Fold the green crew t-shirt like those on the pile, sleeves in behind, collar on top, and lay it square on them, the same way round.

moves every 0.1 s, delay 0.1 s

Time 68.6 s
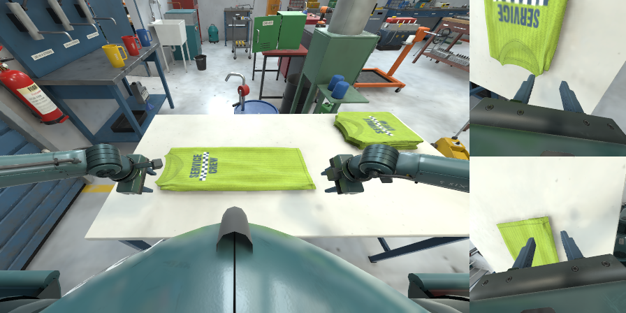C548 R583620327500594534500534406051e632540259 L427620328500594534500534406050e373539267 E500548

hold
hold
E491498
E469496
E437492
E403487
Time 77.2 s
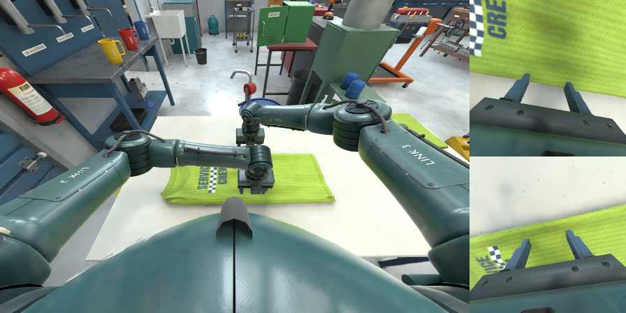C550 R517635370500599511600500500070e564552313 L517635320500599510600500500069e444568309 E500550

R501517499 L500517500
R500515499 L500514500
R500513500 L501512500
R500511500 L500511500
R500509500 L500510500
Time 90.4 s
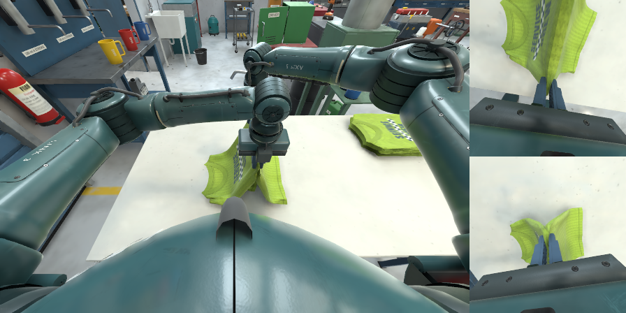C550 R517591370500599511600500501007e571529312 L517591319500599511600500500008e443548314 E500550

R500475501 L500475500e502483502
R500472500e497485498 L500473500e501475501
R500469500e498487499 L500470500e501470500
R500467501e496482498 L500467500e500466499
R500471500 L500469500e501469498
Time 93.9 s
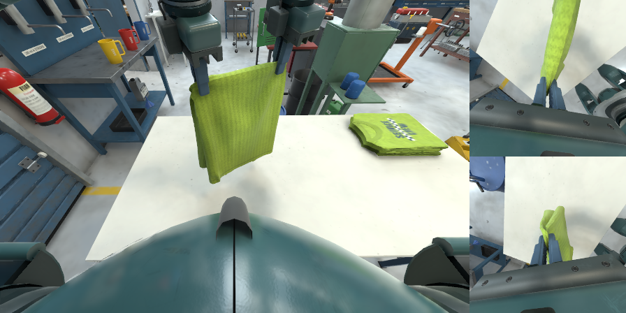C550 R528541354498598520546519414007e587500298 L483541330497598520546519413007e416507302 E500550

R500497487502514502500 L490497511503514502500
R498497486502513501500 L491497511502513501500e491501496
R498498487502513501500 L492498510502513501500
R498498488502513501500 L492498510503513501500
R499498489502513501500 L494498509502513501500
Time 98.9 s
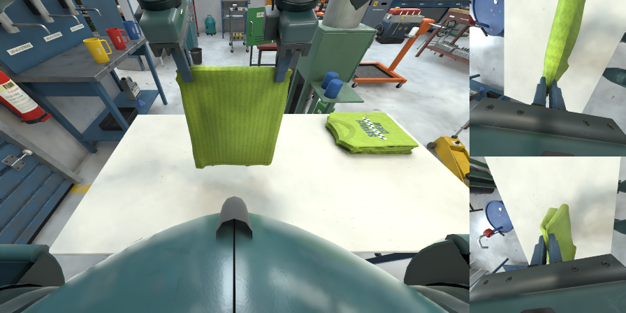C550 R526540341505596527501527404007e588493291 L475540341505596527500527404007e406511300 E500550

B496470500
B497469500
B497468501
B497467501
B496466501
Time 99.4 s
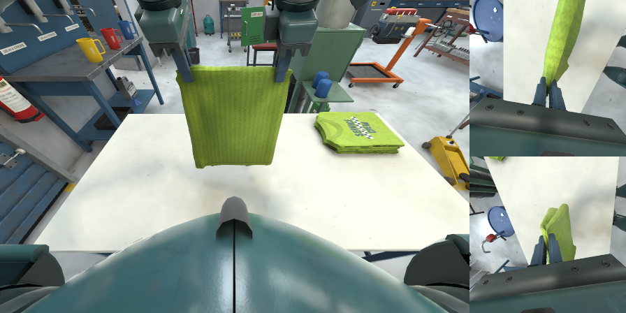C550 R526540341505596527501527404007e588493291 L475540341505596527500527404007e406511300 E500550

B496465501
B496464501
B497464501
B497464501
B496463501
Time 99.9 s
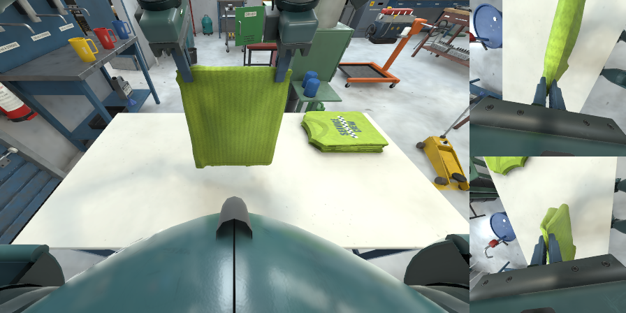C550 R526540341505596527501527404007e588493291 L475540341505596527500527404007e406511300 E500550

B496462500
B496461501
B496460501
B496460501
B496460501
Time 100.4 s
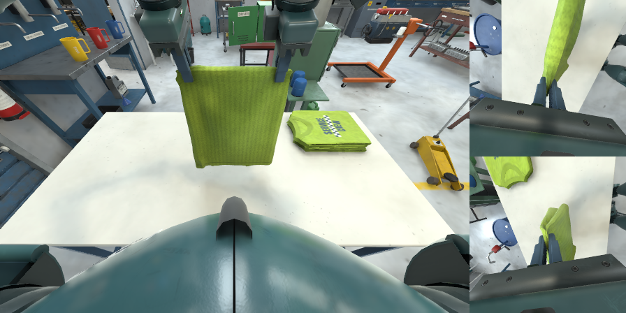C550 R526540341505596527501527404007e587493291 L475540341505596527500527404007e405511300 E500550

B496460501
B495459501
B495459501
B496459501
B496458501
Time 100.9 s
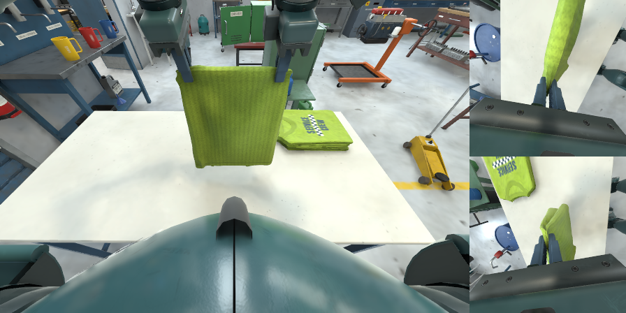C550 R526540341505596527501527404007e587493291 L475540341505596527500527404007e405511300 E500550

B496458501
B496458501
B496458501
B495458501
B495458501
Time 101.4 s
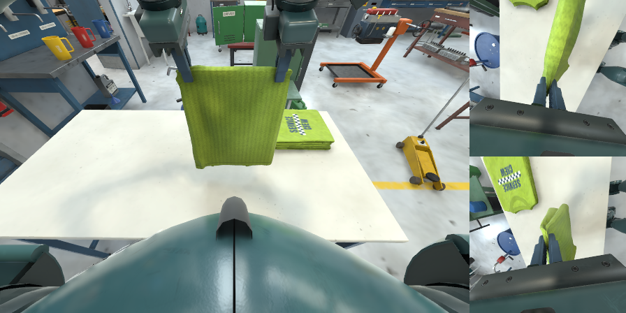C550 R526540341505596527501527404007e587493291 L475540341505596527500527404007e405511300 E500550

B496458501
B496458501
B496458501
B496458501
B496459501
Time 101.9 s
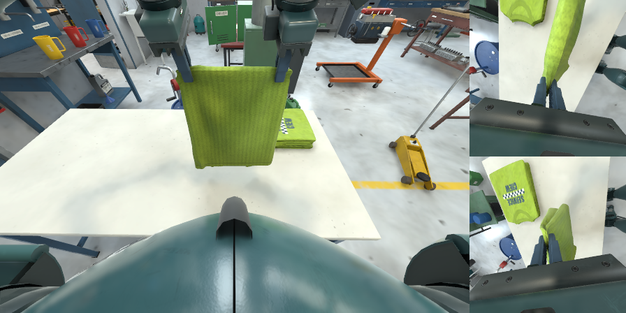C550 R526540341505596527501527404007e587493291 L475540341505596527500527404007e405511300 E500550

B495459501
B496460501
B496460501
B496460501
B496461501
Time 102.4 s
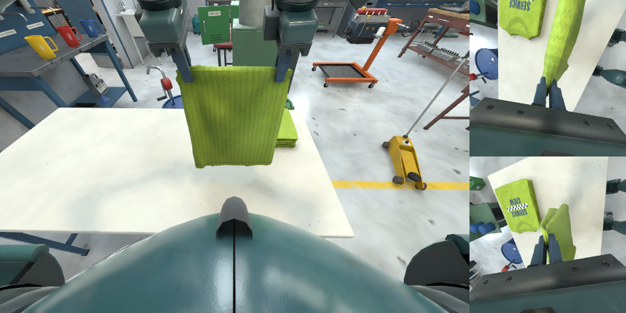C550 R526540341505596527501527404007e587493291 L475540341505596527500527404007e405511300 E500550

B496461501
B496461501
B496462501
B496463501
B496464501
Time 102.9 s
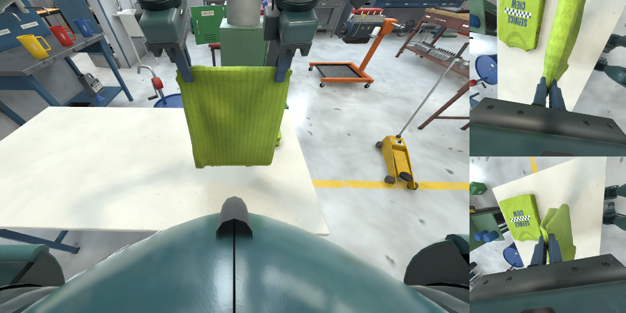C550 R526540341505596527501527404007e587493291 L475540341504596527500527404007e405511300 E500550

B496465501
B497465501
B497466500
B497466500
B496468501
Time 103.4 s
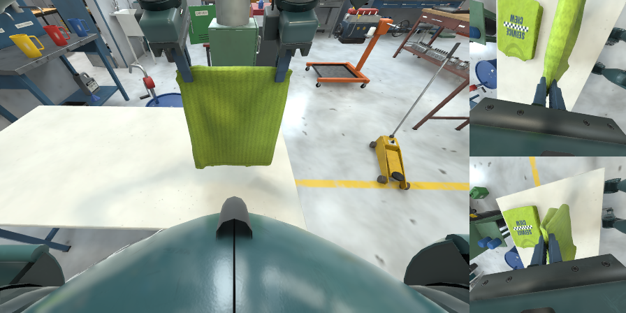C550 R526540341505596527501527404007e588493291 L475540341504596527500527404007e406511300 E500550

B496468501
B497469501
B497471501
B497471501
B497473500
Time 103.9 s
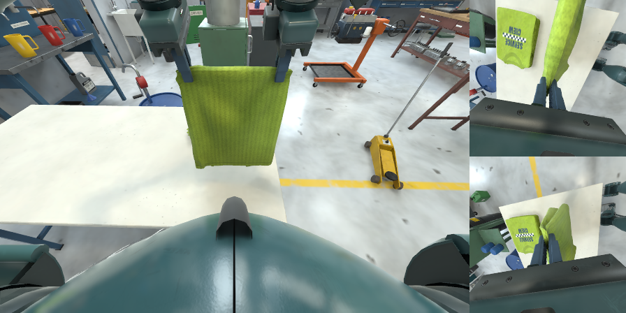C550 R526540341505596527501527404007e588493291 L475540341504596527500527404007e406511300 E500550

B498473500
B498474501
B497476501
B497477501
B498478500
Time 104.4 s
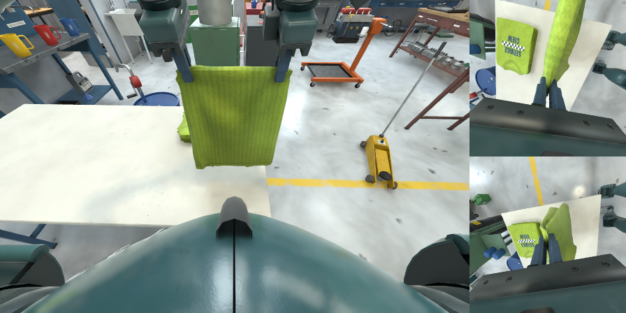C550 R526540341505596527501527404007e588493291 L475540341504596527500527404007e406511300 E500550

B498479500
B498481500
B498482501
B498483501
B498484501
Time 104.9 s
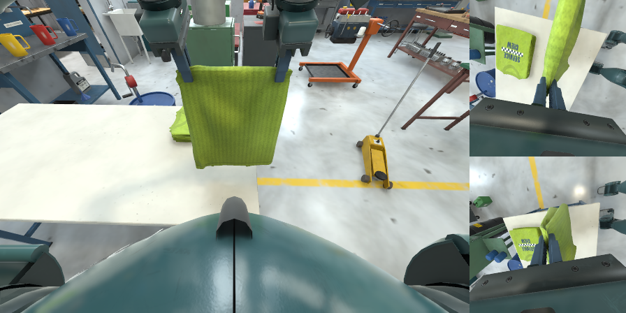C550 R526540341505596527501527404007e589493291 L475540341505596527500527404007e407511300 E500550

B499485500
B499487500
B499488500
B499490500
B499491500
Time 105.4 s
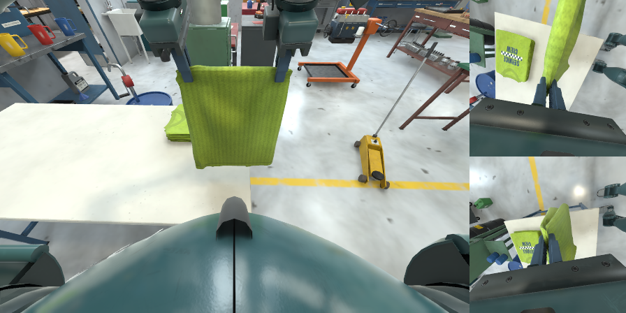C550 R526540341505596527501527404007e589493291 L475540341504596527500527404007e407511300 E500550

B499493500
B499494500
B500495500
B500496500
hold
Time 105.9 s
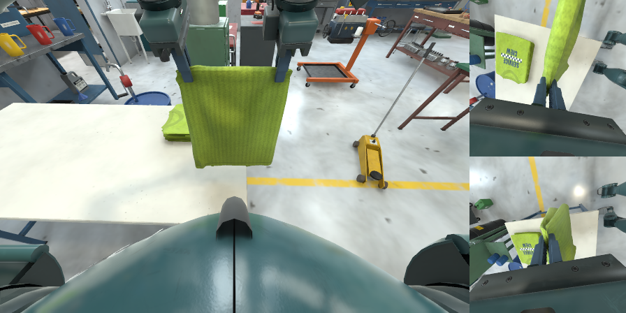C550 R526540341505596527501527404007e589493291 L475540341505596527500527404007e407511300 E500550

B500498502
B500494512
B500486527
B500480539
B501480539
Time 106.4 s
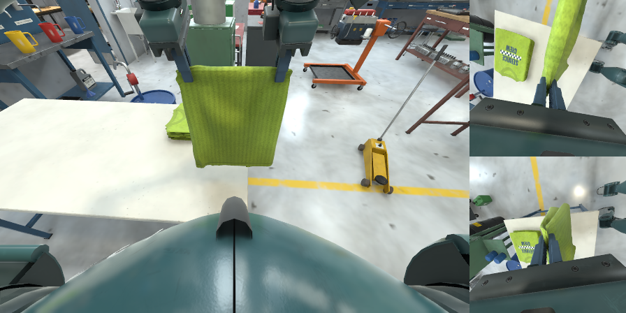C550 R526540341505596527501527404007e590493290 L475540341505596527500527404007e408511302 E500550

B500486527
hold
L499500500 B500499502
B501500501
B500499503
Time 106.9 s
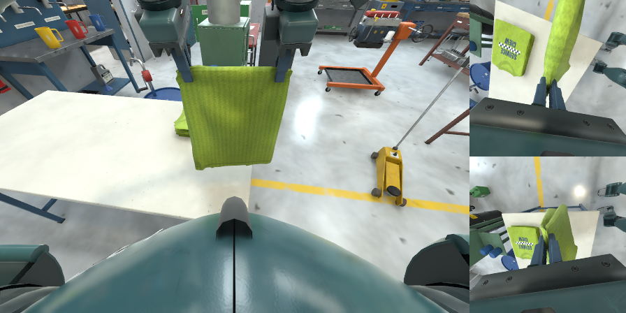C550 R526540341505596527501527404007e590493291 L475540341505596527500527404007e408511300 E500550

B500497505
B500496508
B500495509
B500495510
B500494511
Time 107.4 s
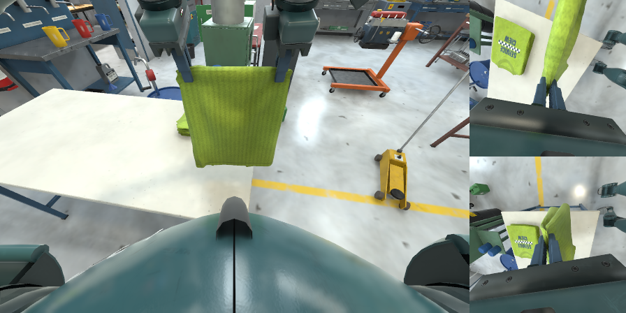C550 R526540341505596527501527404007e590493291 L475540341505596527500527404007e408511300 E500550

B500494513
B500493514
B500493514
B500492515
B500491516
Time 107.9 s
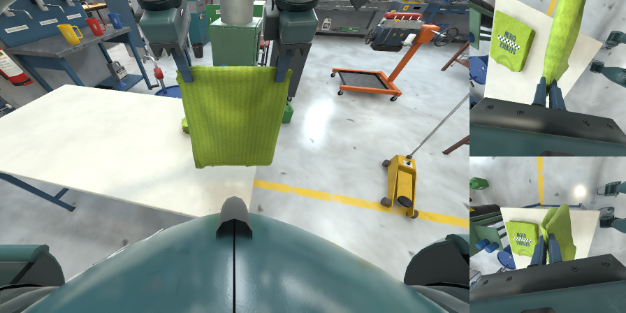C550 R526540341505596527501527404007e590493291 L475540341505596527500527404007e408511301 E500550

B500491517
B500491518
B500491518
B500491518
B501491518
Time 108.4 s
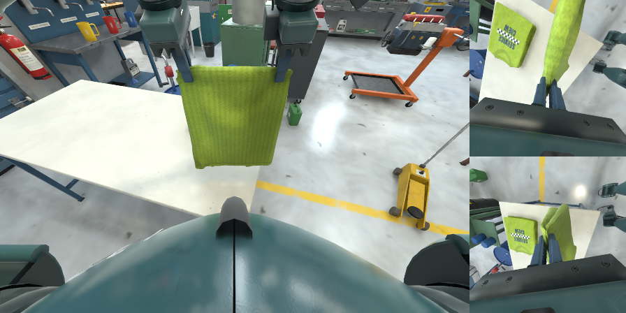C550 R526540341505596527500527404007e590493291 L475540341505596527500527404007e408511301 E500550

B501491518
B500491518
B500491517
B500491516
B500492516
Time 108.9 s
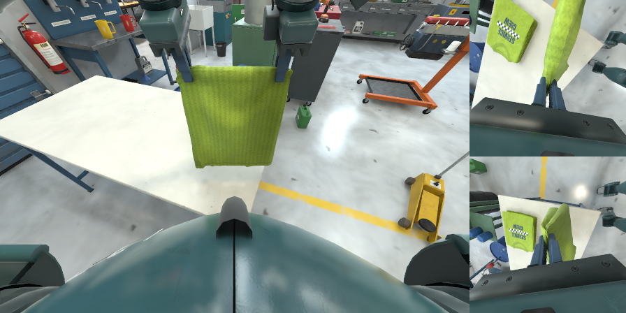C550 R526540341505596527500527404007e590493291 L475540341505596527500527404007e408511301 E500550

B500492516
B500493515
B500493514
B500494512
B500494511
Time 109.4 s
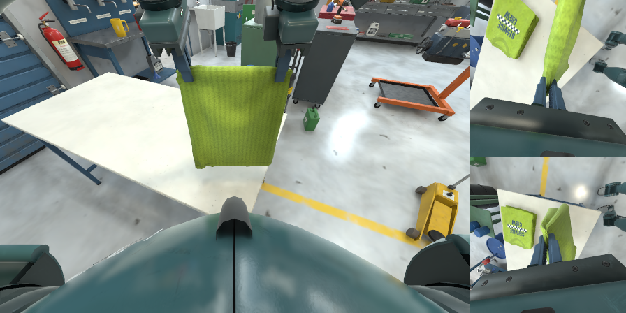C550 R526540341505596527500527404007e590493291 L475540341505596527500527404007e408511301 E500550

B500495510
B500495510
B500496508
B500497506
B500498504
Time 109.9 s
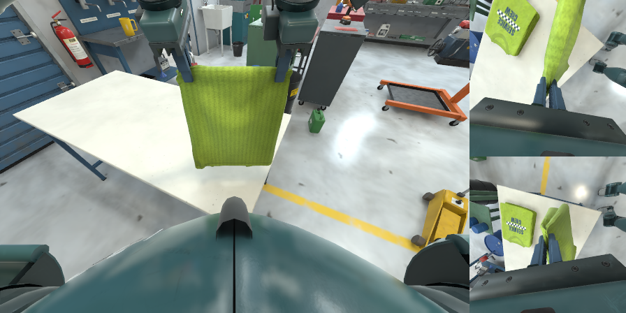C550 R526540341505596527500527404007e590493291 L475540341505596527500527404007e408511300 E500550

L500500500500500499500 B500498503
hold
hold
hold
hold
hold
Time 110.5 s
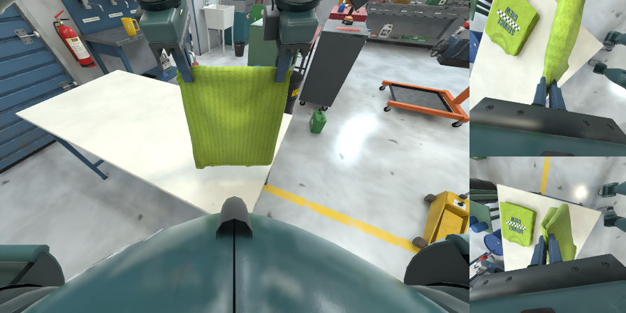C550 R526540341505596527500527404007e590493291 L475540341505596527500527404007e407512300 E500550

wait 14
B500499502
B499497505
B498493510
B497490515
B496486520
B495484524
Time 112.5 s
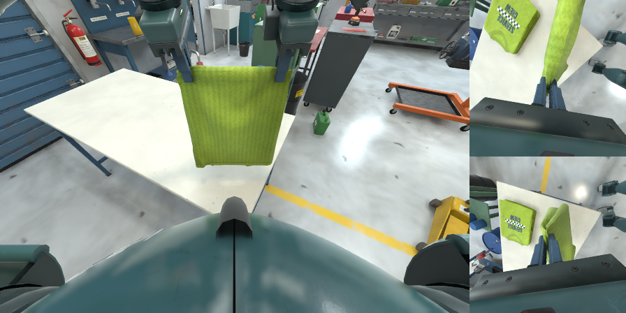C550 R526540341505596527500527404007e589493291 L475540341505596527500527404007e407512301 E500550

B494481529
B494478533
B493475537
B492472541
B492470544
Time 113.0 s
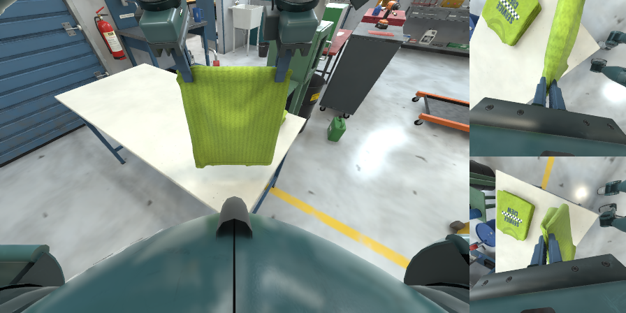C550 R526540341505596527500527404007e589493290 L475540341505596527500527404007e407512302 E500550

B492468547
B491467550
B491465553
B490463555
B490462556
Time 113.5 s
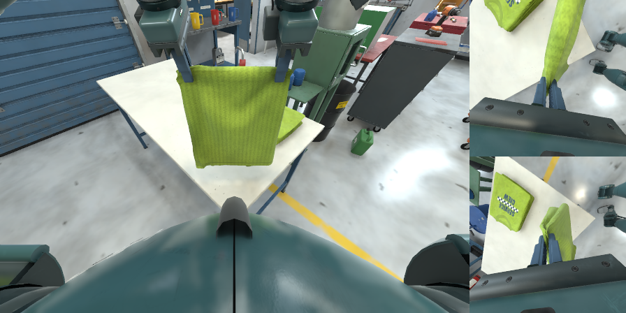C550 R526540341505596527500527404007e589493290 L475540341505596527500528404007e407512303 E500550

B490460559
B490460559
B490459560
B490459561
B490459561
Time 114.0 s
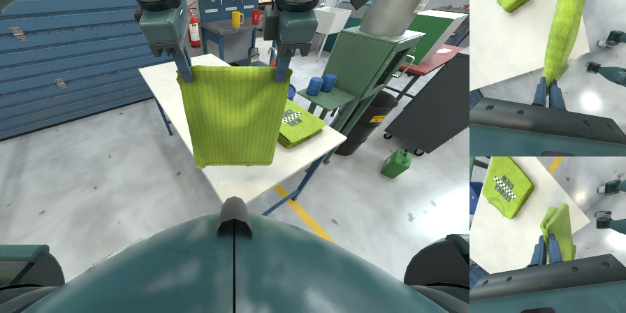C550 R526540341505596527500527404007e589493290 L475540341505596527500528404007e407512303 E500550

B489460559
B489461559
B490461558
B491462556
B491463554
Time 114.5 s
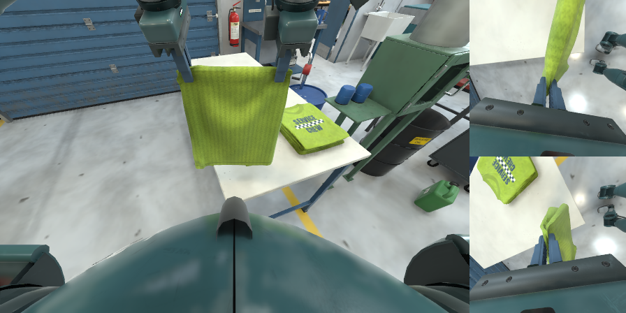C550 R526540341505596527500527404007e589493290 L475540341505596528500528404007e407512303 E500550

B491466551
B491467549
B492469546
B492472542
B493475538
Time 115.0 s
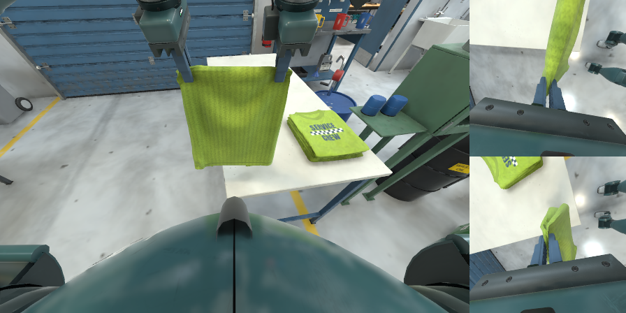C550 R526540341505596527500527404007e589493290 L475540341505596528500528404007e407512302 E500550

B493477535
B494480531
B495482527
B496485522
B497489517
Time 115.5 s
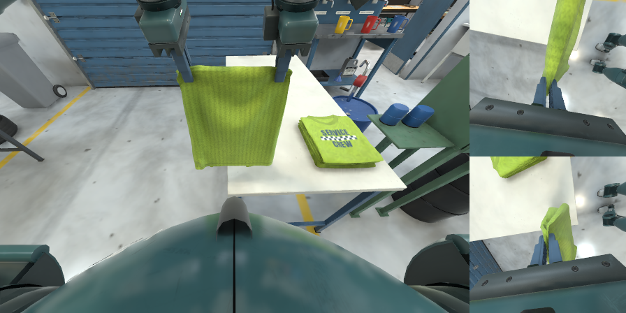C550 R526540341505596527500527404007e589493291 L475540341505596527500528404007e407512301 E500550

B497492512
B498495507
hold
B501498500
B501496500
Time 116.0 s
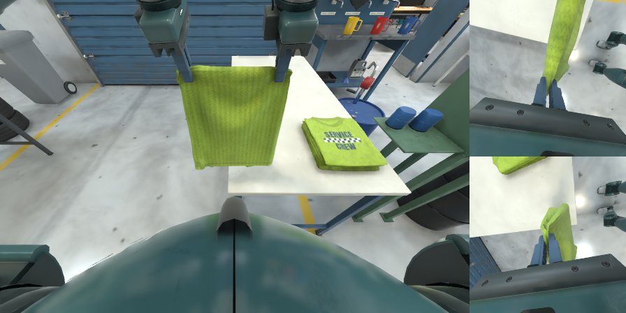C550 R526540341505596527500527404007e589493291 L475540341505596527500528404007e407512300 E500550

B501493500
B502490500
B503488500
B503485501
B503482501
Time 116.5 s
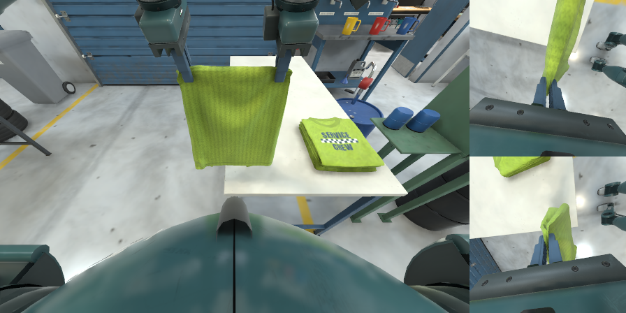C550 R526540341505596527500527404007e589493291 L475540341505596527500527404007e407512300 E500550

B503480500
B504478500
B505475500
B505473500
B505471500
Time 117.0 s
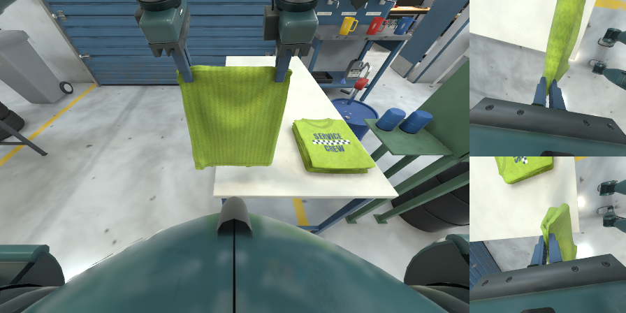C550 R526540341505596527500527404007e588493291 L475540341505596527500527404007e406512300 E500550

B506469500
B506467501
B506466501
B507465500
B507463500
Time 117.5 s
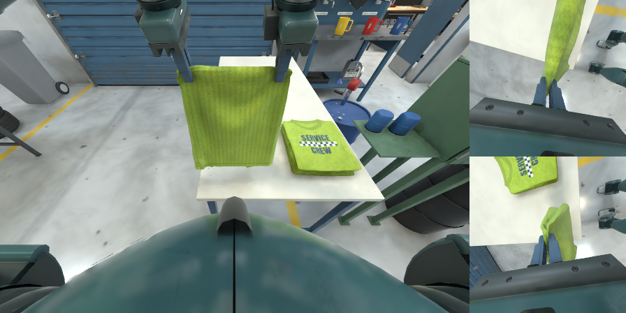C550 R526540341505596527500527404007e588493291 L475540341505596527500527404007e405512300 E500550

B507462500
B507462501
B508461501
B508460500
B508459500
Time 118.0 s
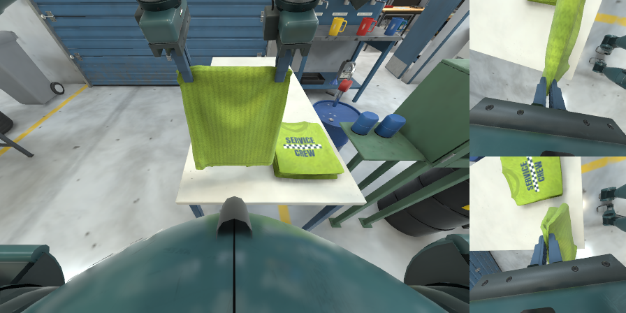C550 R526540341505596527500527404007e588493291 L475540341505596527500527404007e405512300 E500550

B507459500
B507460501
B507460501
B508460500
B508461500
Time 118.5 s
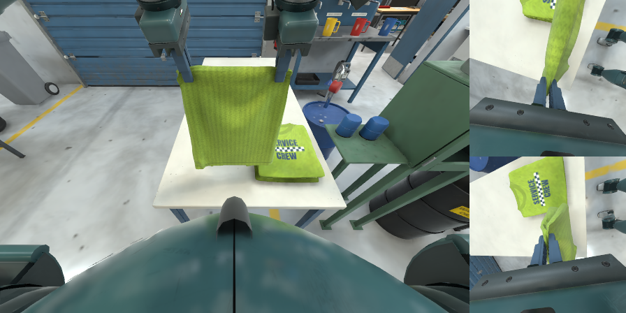C550 R526540341505596527500527404007e588493291 L475540341505596527500527404007e405512300 E500550

B508461500
B507462501
B506463501
B506465500
B506466500
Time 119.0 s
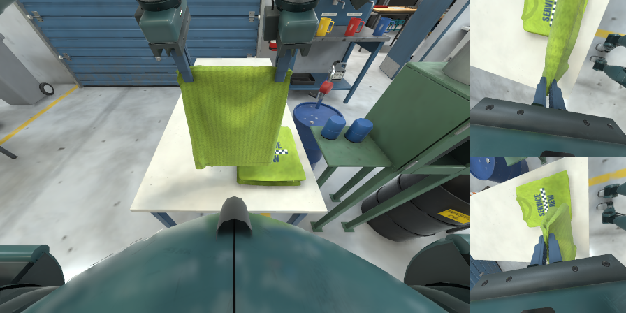C550 R526540341505596527500527404007e588493291 L475540341505596527500527404007e405512300 E500550

B506469500
B506470501
B506472500
B505474500
B504476500
